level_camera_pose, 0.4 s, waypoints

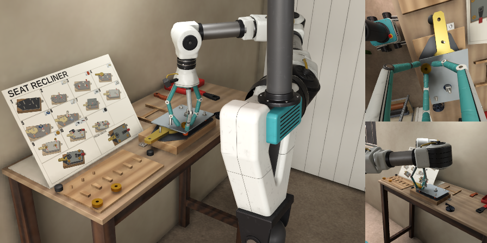R 16 637 1274, 0 100 1, -21 -1 98, 35, tips 0 -24 199, 21 12 199, -21 12 199. Base. Camera 708, 0 44 90, 100 -1 0
R504659569500600501479499598035t500500500i500500500m500500500 B500500500

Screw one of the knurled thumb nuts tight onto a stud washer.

R504659568499600500404499528031t500504500i498498500m502499500
